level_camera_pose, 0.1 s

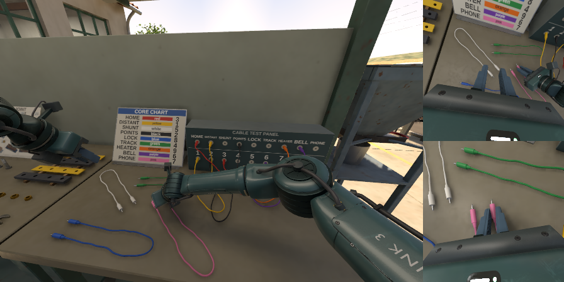R -177 450 426, -38 76 52, 80 -1 60, 11. L -358 234 370, 9 79 60, 99 -1 -13, 26. Base. Camera 465, 0 43 90, 100 0 0
R456612356462576552580499560011 L410558343509579560599499487026 B500500500

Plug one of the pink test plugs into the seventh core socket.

R456613357462576552580499560000
